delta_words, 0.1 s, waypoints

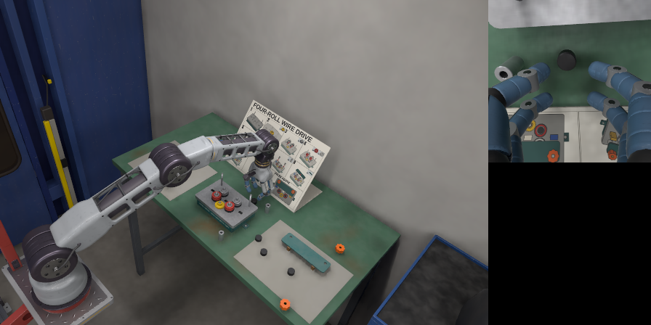R 151 1107 1117, 0 100 0, -70 -1 72, 39, tips 19 -27 147, 18 28 147, -18 28 146, -18 -28 146. Base. Camera 1156, 6 65 76, 100 -9 0

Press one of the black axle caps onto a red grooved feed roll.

R right 1 down 11 tipaway 0 close 1t500500500i500500500m500499500r500501500 B499500500
